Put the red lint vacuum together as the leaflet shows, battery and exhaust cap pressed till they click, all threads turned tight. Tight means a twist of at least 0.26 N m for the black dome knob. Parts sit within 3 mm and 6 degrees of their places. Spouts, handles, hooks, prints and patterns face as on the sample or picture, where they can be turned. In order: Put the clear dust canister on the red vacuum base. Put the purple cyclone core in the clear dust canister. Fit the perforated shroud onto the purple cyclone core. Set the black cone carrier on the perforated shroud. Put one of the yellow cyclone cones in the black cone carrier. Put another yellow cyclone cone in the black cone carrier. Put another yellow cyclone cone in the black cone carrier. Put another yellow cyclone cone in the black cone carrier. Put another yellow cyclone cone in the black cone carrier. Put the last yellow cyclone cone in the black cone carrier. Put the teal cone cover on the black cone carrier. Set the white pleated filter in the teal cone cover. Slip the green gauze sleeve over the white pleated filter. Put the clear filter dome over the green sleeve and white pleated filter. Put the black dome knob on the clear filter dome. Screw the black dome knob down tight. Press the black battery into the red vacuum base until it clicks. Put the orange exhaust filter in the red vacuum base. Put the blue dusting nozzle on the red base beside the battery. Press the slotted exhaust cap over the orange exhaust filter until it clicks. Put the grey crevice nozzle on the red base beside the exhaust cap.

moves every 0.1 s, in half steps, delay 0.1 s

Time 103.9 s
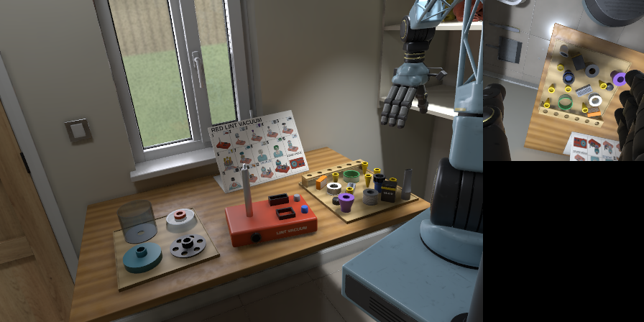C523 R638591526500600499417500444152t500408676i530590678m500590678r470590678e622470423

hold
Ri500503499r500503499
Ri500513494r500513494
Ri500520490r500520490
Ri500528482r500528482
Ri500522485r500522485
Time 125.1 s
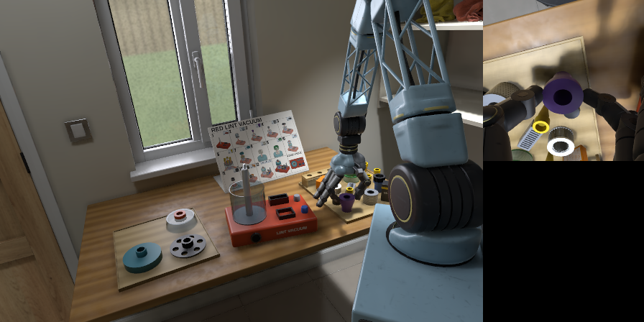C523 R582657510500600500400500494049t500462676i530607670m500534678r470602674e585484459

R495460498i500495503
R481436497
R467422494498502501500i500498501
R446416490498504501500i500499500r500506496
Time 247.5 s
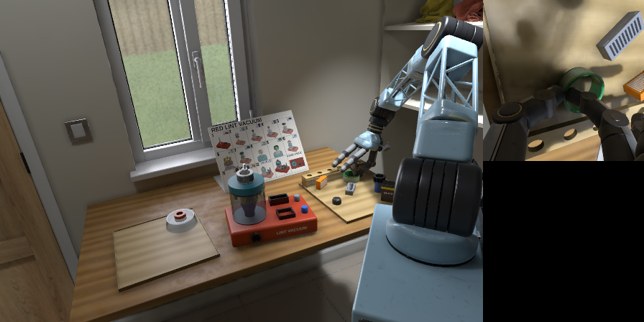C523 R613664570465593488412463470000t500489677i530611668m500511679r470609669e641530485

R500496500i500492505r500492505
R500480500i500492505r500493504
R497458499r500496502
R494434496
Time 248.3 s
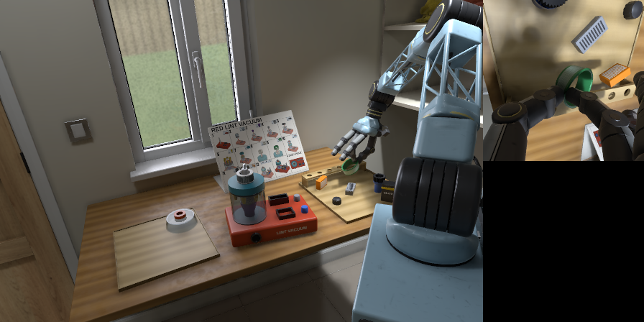C523 R608642567466593489411464470000t500489677i530600675m500511679r470598675e637515477

R432430457500502496500r500499500
R424436454501502493500
R421436451501502493500r500498500
R418436450501504493500r500497501
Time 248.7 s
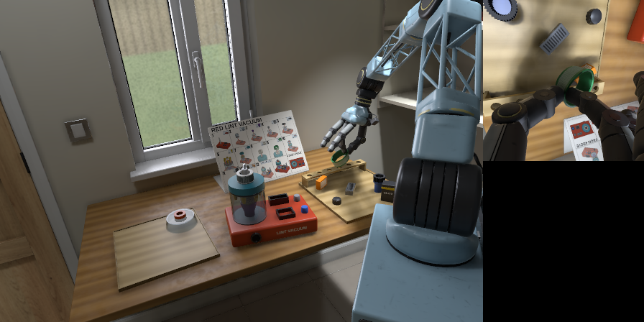C523 R593628558470595491409469472000t500489677i530600675m500511679r470597675e626499468

R420438449500504496500
R420438449502502495500
R421438451501502493500
R418438450500502494500
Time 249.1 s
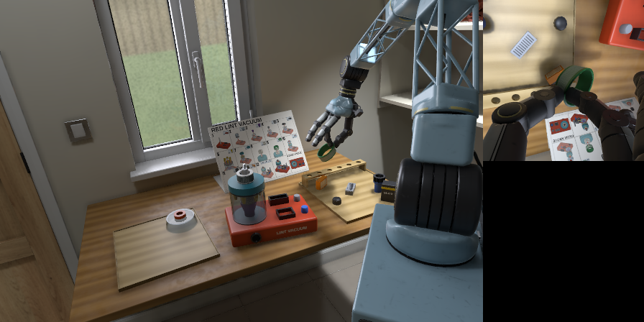C523 R576615548475597494407474473000t500489677i530600675m500511679r470594676e614486456

R418442450500502494500
R419446447501502493500
R417446446501504493500e454462446
R415448447501504493500
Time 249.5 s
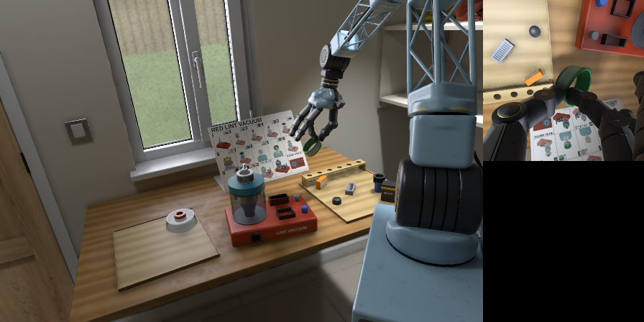C523 R561605538479598495406479475000t500489677i530600675m500511679r470594676e605479448

R416452449500502494500
R413452447500502494500
R412454446501504493500
R414458445501504493500
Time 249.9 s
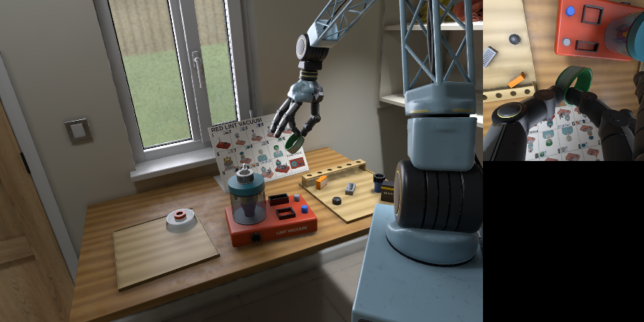C523 R541594526485599497404485478000t500489677i530600675m500511679r470594676e593471434

R412460444501502493500
R410464445501502493500
R409464443501504493500
R409466443500504494500
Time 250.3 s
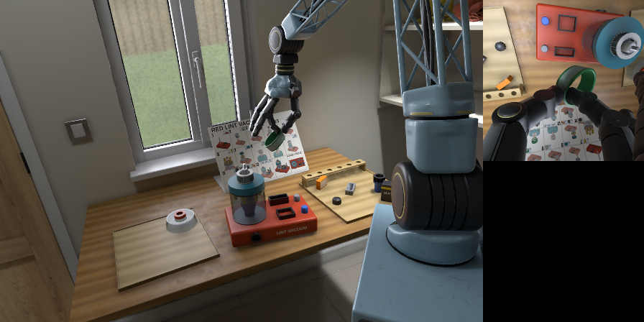C523 R525587516490599499403490479000t500489677i530600675m500511679r470594676e586468428

R410466445500502494500
R410466445501502493500t500511495
R410468445501504493500
R418482448500504494500
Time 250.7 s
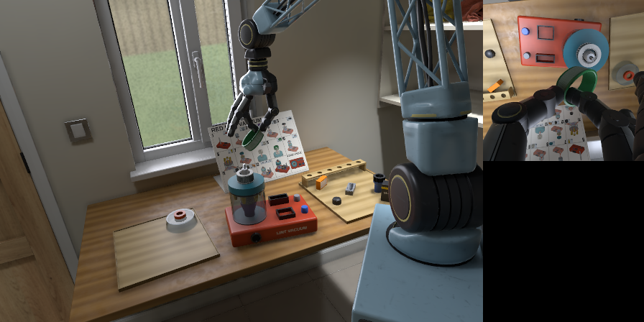C523 R506580504495600500402496482000t500489677i530600675m500511679r470594676e580467423

R430502458500502494500e482508518
R451526471
R470544480499500498500
R487548490
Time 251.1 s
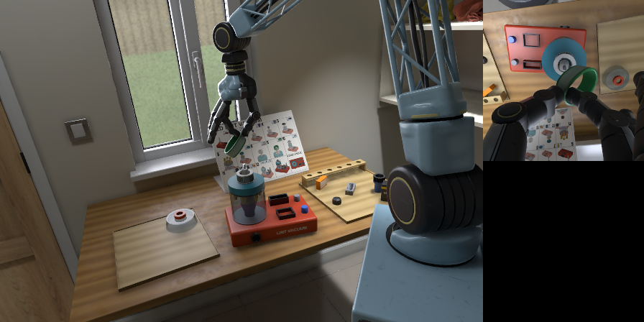C523 R493583496500600500401500483000t500489677i530600675m500511679r470594676e575469427

R495538498
R500522500
hold
hold
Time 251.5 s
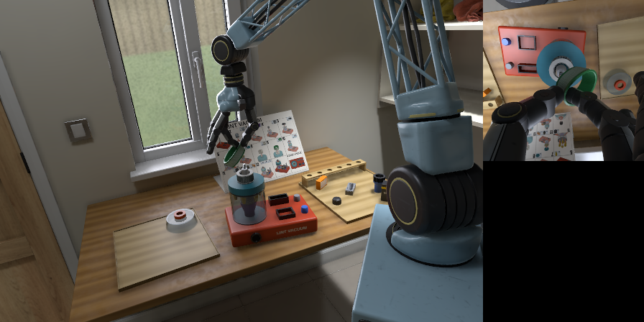C523 R492588495500600500401500483000t500489677i530600675m500511679r470594676e574470430

hold
hold
hold
hold
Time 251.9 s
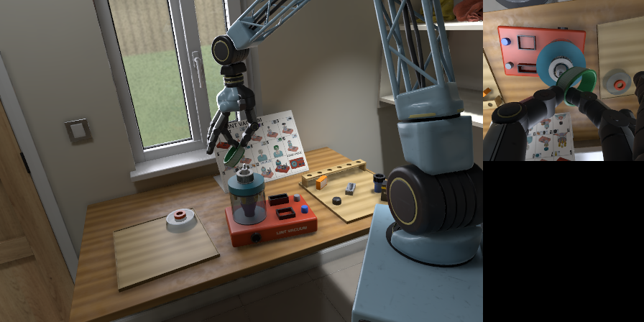C523 R492588495500600500401500483000t500489677i530600675m500511679r470594676e574470429

R499518498
R499540498
R497554499
R499554498
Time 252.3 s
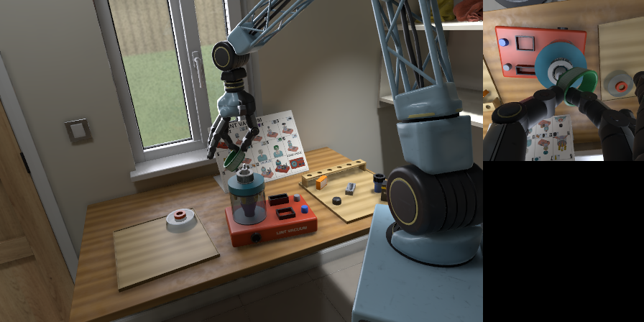C523 R492595495500600500401500483000t500489677i530600675m500511679r470594676e573471433

R509540501500502506500
R520524502500502515500
R528512504498500520500
R528510504497500523500
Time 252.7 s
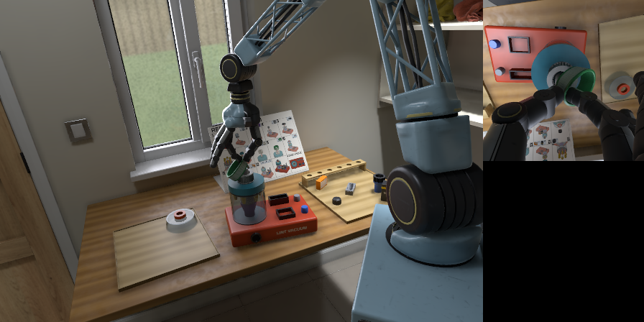C523 R494601495493600500402493484000t500489677i530600675m500511679r470594676e574471434

R522510506496500526500
R521510504496500526500
R519510503496500526500e544500508
R516512502495500524500
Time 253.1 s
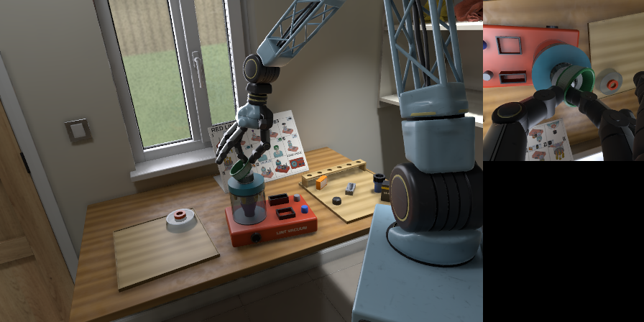C523 R498603496476597497404476484000t500489677i530600675m500511679r470594676e582470431

R516514502495500524500
R514514503495500524500
R515516505497500523500
R517520504496500521500
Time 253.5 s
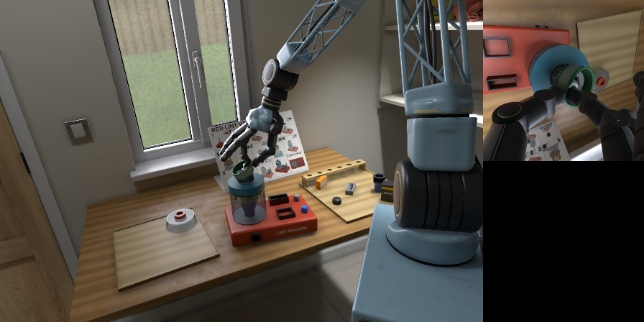C523 R501606496460591494410459485000t500489677i530600675m500511679r470594676e591471435

R516526502495500519500
R512526502496500517500
R507516501
R502504499500500504500
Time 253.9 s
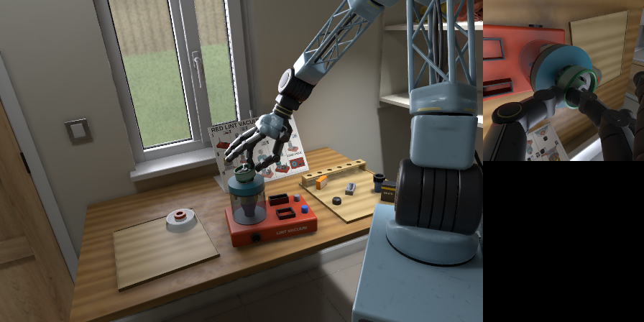C523 R503611497448585491416447486000t500489677i530600675m500511679r470594676e603476443

hold
hold
hold
R499502498t500509496i500503498m500486494r500504498
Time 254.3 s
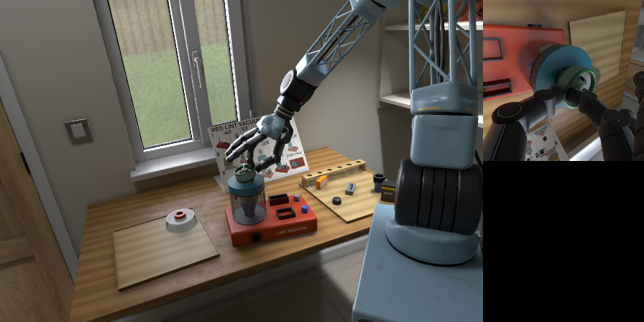C523 R503611497447585492416447486000t500489677i530600675m500511679r470594676e603476443

Rt500502498i500512492m500495497r500515492
R500502500t500494499i500522485m500503499r500522487
Rt500492499i500520486m500506499
Rt500492499i500514489m500507499r500516489
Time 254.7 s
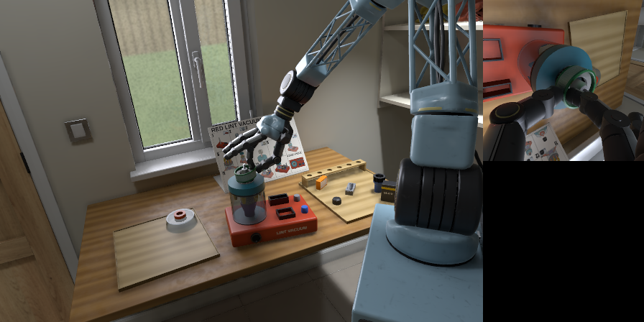C523 R503611497447585491416447486002t500486676i530615665m500512678r470610668e603476444

Ri500507494m500505500r500511492
Rt500498500m500502500r500508493
Rr500503497
hold
